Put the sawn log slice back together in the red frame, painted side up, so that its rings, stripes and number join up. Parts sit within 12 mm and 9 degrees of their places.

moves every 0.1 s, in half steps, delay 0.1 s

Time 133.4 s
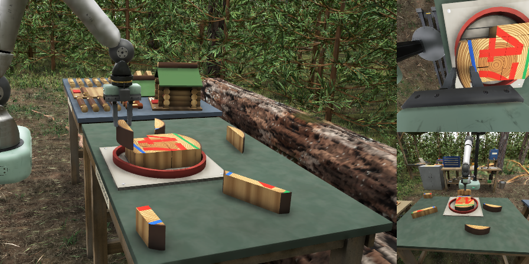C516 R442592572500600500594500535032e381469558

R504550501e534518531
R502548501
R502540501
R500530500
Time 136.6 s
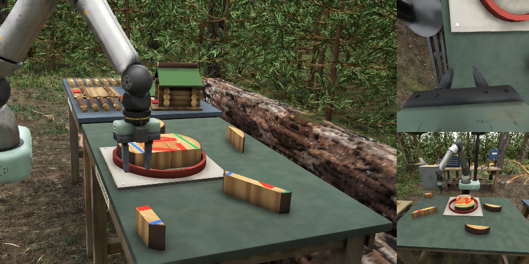C516 R465601498500600500591500542046e409481534

R530502396500498500500
R530502396500498500500
R530500396498496499500e534538451
R529504398
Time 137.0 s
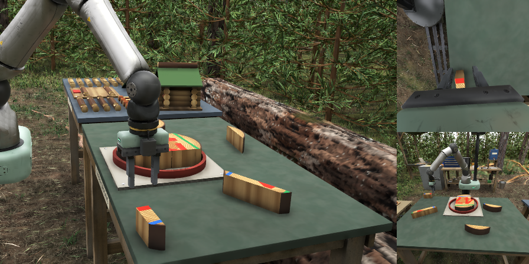C516 R471601474500600500590500544046e416489522

R528508408500498500500e522540436
R521510429e512532443
R512506453
R507502479
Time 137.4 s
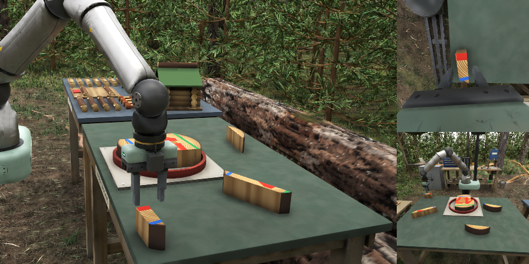C516 R476603459499600501589500545046e420496511

hold
hold
hold
hold
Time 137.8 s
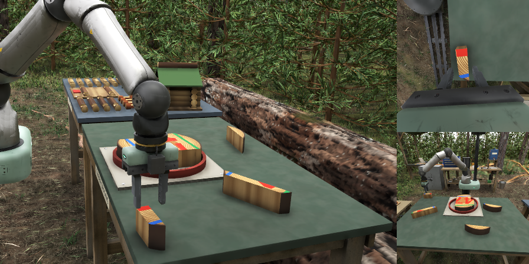C516 R476603458500600500589500545046e420497510

R499516502
R499528502498498499500
R500532500e501510485
R500524500e498508480
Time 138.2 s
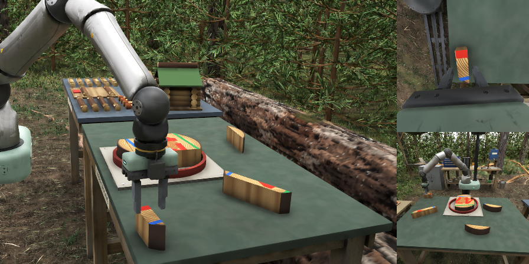C516 R476608458500600499589500546046e421498509

R498516499
R501510503
R500506500
hold
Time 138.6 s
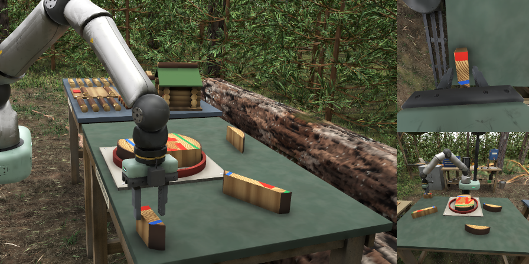C516 R476610458500600499589500545046e421499507

hold
R500500500500500500476
hold
hold
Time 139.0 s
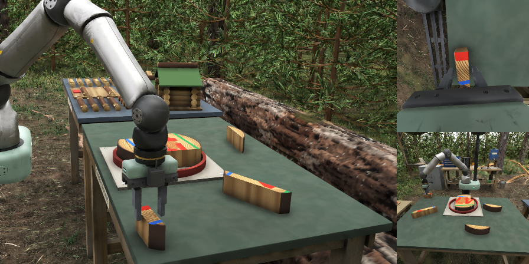C516 R476610458500600499589500545029e421499507

hold
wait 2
R499474502500500500490
R498448506500502500500
R495428526500510500500
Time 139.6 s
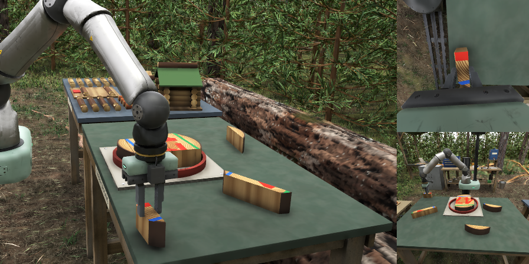C516 R476605458500600499589500545029e419496509

R490424552502518501500
R484426575500524500500
R481436584500530500500
R481460591500532500500
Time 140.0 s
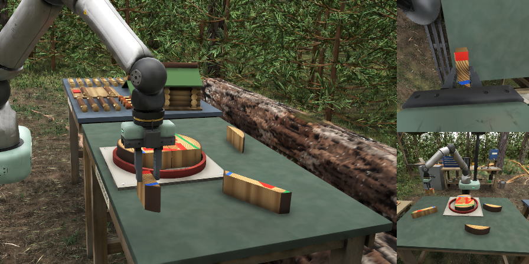C516 R473589473500600500596500528029e411485520

R481484591502532501500
R481496591502530501500e476476555
R481500591499530502500
R481500591500532500500
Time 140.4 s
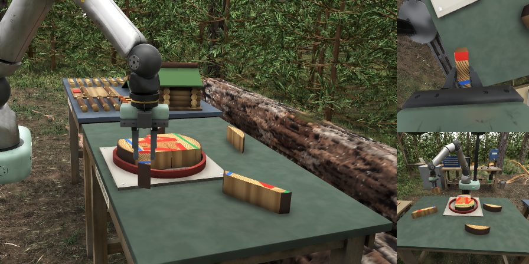C516 R469587493500600500600500505029e404478532

R479500590500532500500
R480498588502532501500
R483500591502530501500
R483500591500530500500
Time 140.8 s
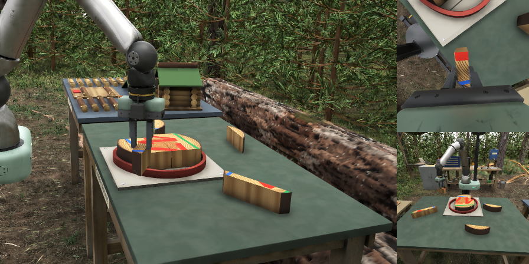C516 R465587513500600500598500481029e398474541

R481500591500532500500
R479498590500532500500
R480498588500532500500
R481500591502532501500
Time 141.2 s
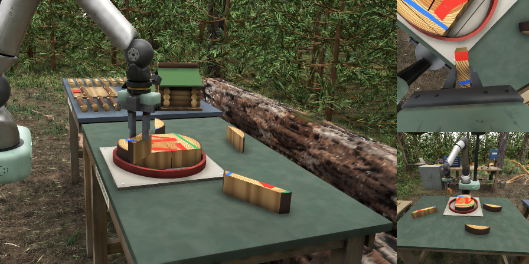C516 R460587533501600499591499458029e391472548

R481500591502532501500
R481500591500532500500
R481500591500530500500
R481500591502530501500e484500535
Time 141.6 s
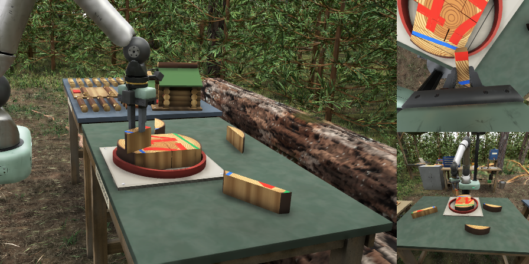C516 R456587553500600499578499438029e386471554

R481498591502532501500e484500535
R481500591500532500500
R482500589500532500500
R481500591500532500500
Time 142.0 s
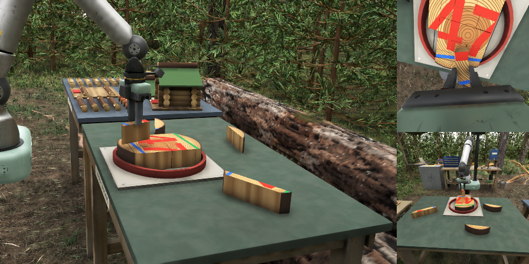C516 R452587573500600500561500421029e383471561

R479502590500532500500
R480506586502530501500
R482510581502528501500
R487510561500522500500
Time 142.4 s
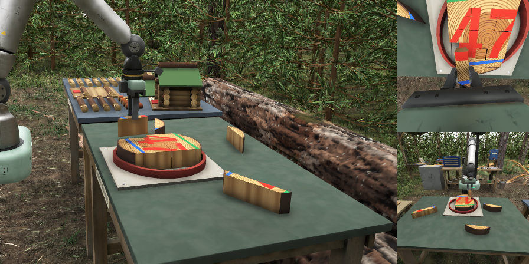C516 R448589592500600500541500409029e382473569

R492508540500514500500
R497504516
hold
R500498500
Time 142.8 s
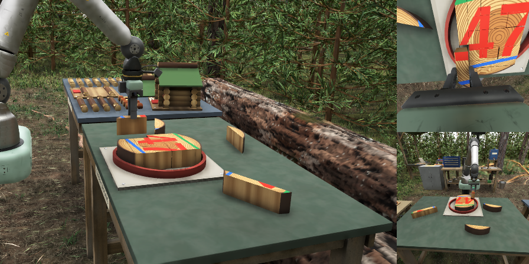C516 R447590597500600500535500406029e382474572

hold
hold
R503502497
R505506493499500502500
R504514495
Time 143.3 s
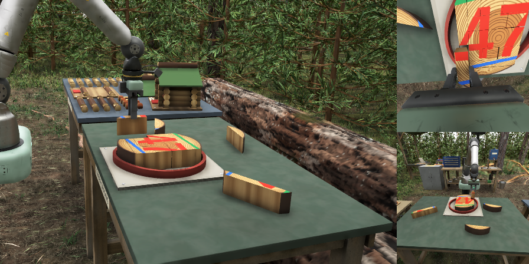C516 R447590596499600500535500406029e382474572

R503524499
R504540499
R508550496
R506548496
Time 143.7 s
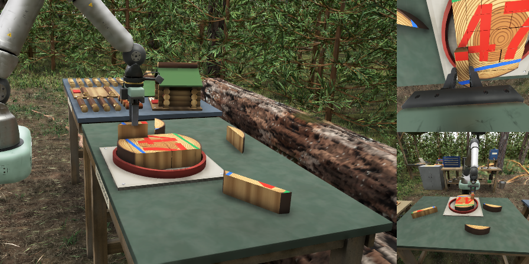C516 R448598596499600499535500406029e387477575

R503540499
R503530499
R500522500
R500512500
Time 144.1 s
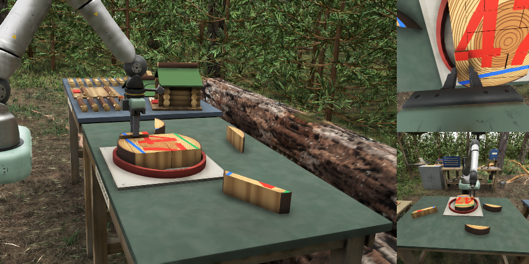C516 R449606596499600500535500406029e391480578

R500506500
hold
hold
hold
R500500500500500500510
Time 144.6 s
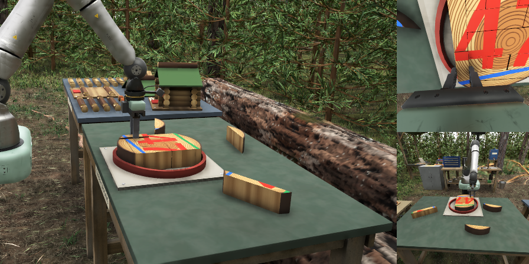C516 R449607596499600500535500406029e391480578

hold
hold
hold
R500486500
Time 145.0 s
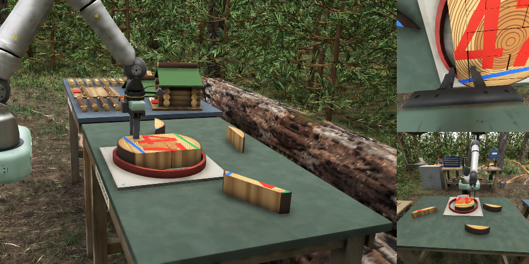C516 R449607596499600500535500406039e391480578

R502464501
R514448507496492499500e476488496
R540448518493480495500
R570464531487466493525
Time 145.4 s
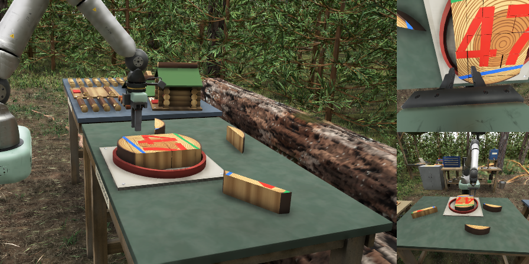C516 R453597598501600497542497409039e388479578

R594484539484452490500
R608498548481446487500
R611500552483444483500
R612500550485444482500
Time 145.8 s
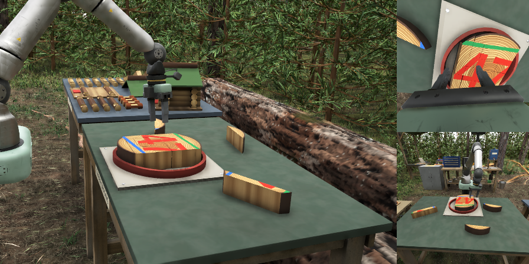C516 R475595607513598487572481433064e397488586

R612500550488444481500
R614502550490442480500e543550523
R612502550493442478500
R612502550495444477500
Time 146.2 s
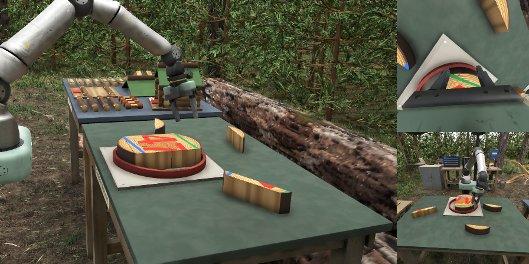C516 R499595618532594488589466471064e407499591

R614504548498442476500
R613510548500444475500
R607516546502446475500
R590518540503454480500
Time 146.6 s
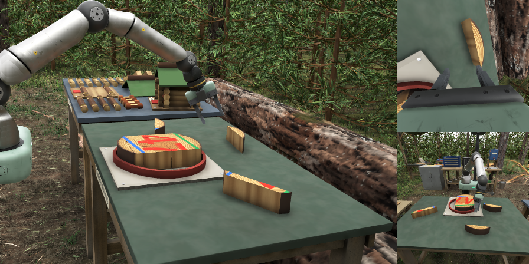C516 R523597629549587505586450509064e420511589

R565514527503466486500
R536508517503480491500
R514504507
hold
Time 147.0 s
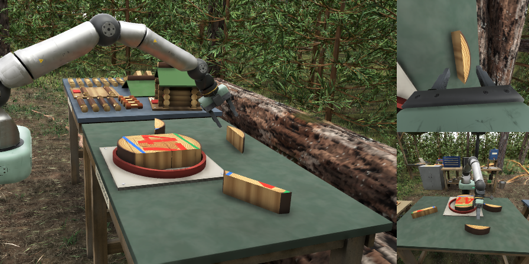C516 R533599633554583514580444522064e426517585

hold
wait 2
R507512505
R514524507
R525540509
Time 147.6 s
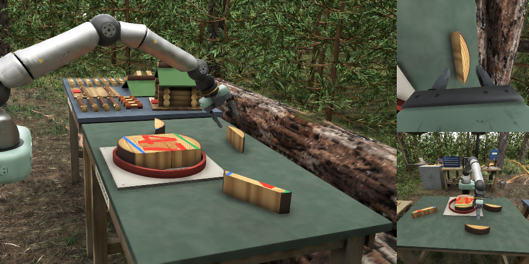C516 R534601633554583514580444522064e428520586

R533548509
R535552510
R532548507
R525536507
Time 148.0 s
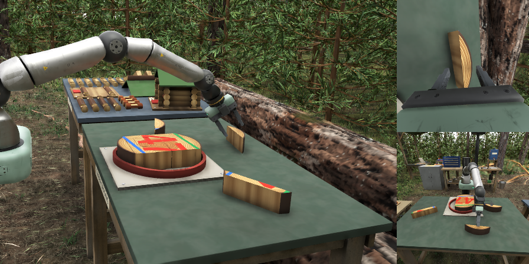C516 R540611635554583514580444522064e434536587

R520528505
R511516504
R506510502
hold
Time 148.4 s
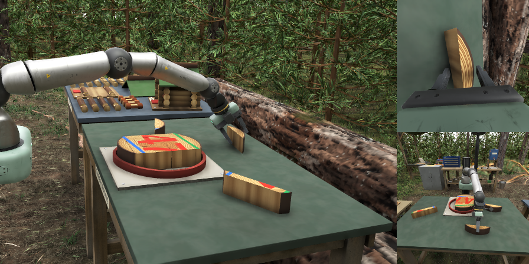C516 R544616636554583514580444522064e435544587

hold
R500498500502500501461
hold
hold
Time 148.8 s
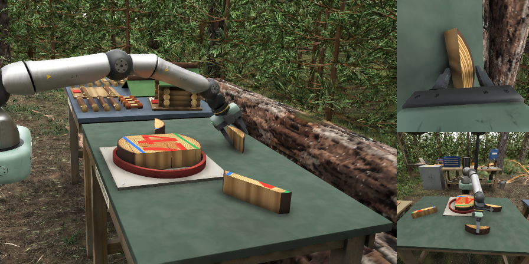C516 R544615637554583515580444521042e435543586

R501522498497500501500
hold
hold
R497494497497500503490
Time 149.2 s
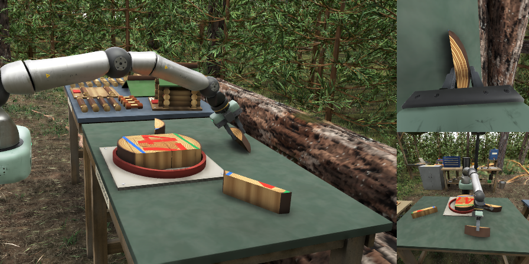C516 R544614637555582516579443521032e435542586

R491468497
R474436502498500506500
R452418509497500508500
R434420513496500511500
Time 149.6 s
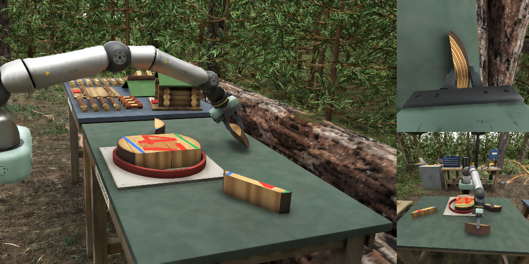C516 R540605637552584514581446522032e432530586

R419430514497500514500
R415456513497500516500
R413478514495500515500
R413494512495500515500e458450511
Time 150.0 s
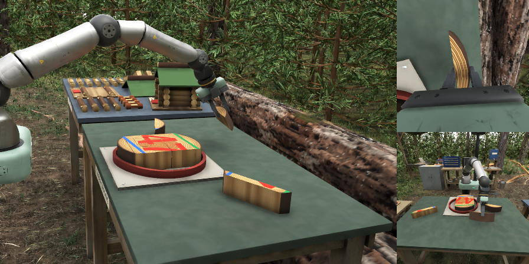C516 R523593640543589512586455523032e423513587

R413498512497500516500e460456511
R415500513497500516500e464462506
R415500513495500515500
R413500514495500515500
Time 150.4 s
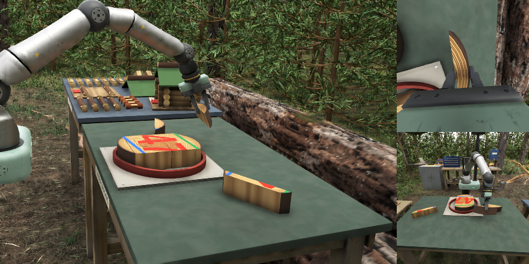C516 R504592642533594509591466524032e414504589

R413500514497500516500
R415500513497500514500
R415500513495500513500
R414500515495500515500
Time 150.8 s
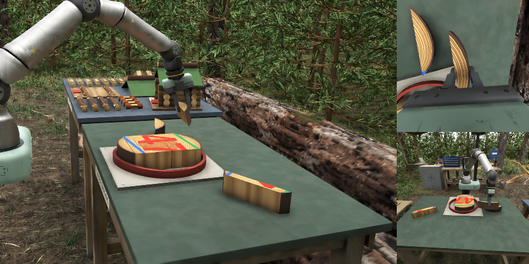C516 R485592645523597507594476525032e407498589

R414500515497500516500
R415498513497500516500
R415498513495500515500
R415500513495500513500
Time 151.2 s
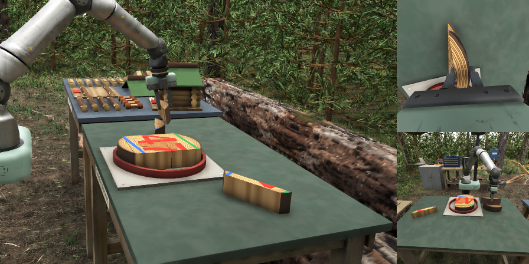C516 R466592648512599504596488526032e401493590

R417502513497500514500
R426512512497500514500
R442530509496500511500
R464558506
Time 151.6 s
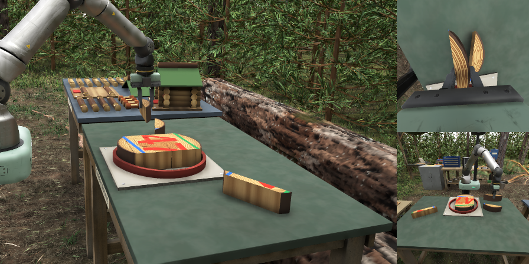C516 R449594651502600501597498526032e397492591

R482576502499500504500
R496568501
R500546500
R500522500
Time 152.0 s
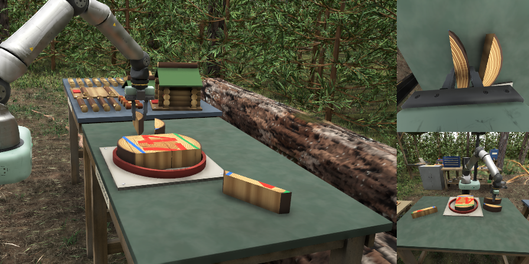C516 R446609652499600500597501526032e400497595

hold
hold
hold
hold
R500508500502500501500
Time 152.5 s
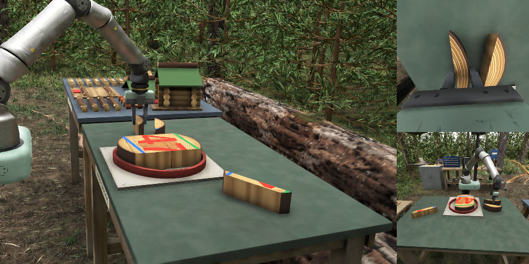C516 R446610652500600500597500526032e401498595

R500516500504500499500
R500518500e499506508
R500514500
R499508502
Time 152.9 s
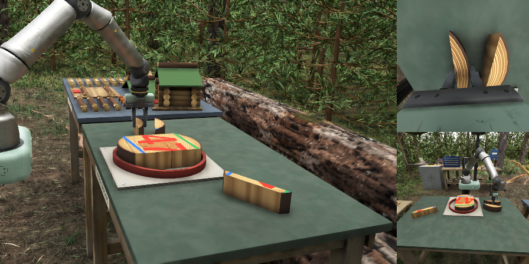C516 R445614652500600502597500526032e401499596

R500504500
hold
hold
R500502500500500500510
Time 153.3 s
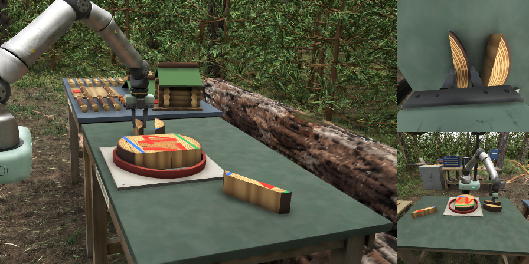C516 R445614652500600501597500526032e401499597

hold
hold
hold
R500486500
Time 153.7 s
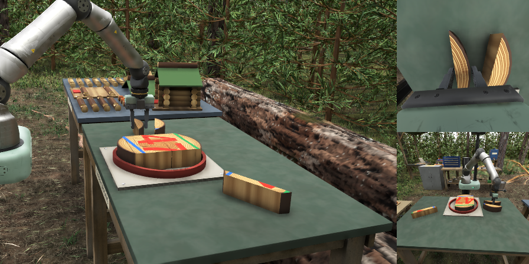C516 R445615652500600501597500526042e401499597

R500462500
R500448500500502500500
R500450500500506500500
R500464500500520500507
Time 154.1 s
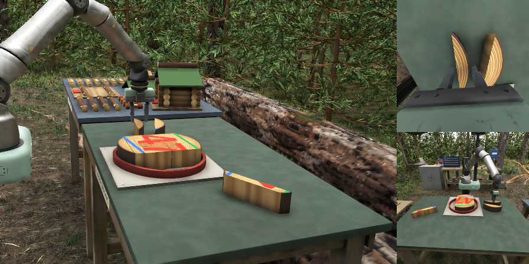C516 R446605652500600501597500524042e398495594

R500482500500540500500
R500494500500554500500
R500500500500562500500
R500500500500566500500
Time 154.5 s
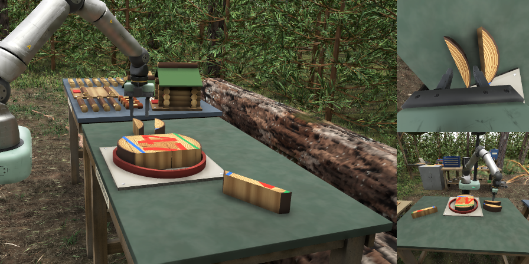C516 R445603652501600501599500486049e395494595

R500502500500568500500
R500500500500566500500
R500500500500566500500
R500500500500568500500
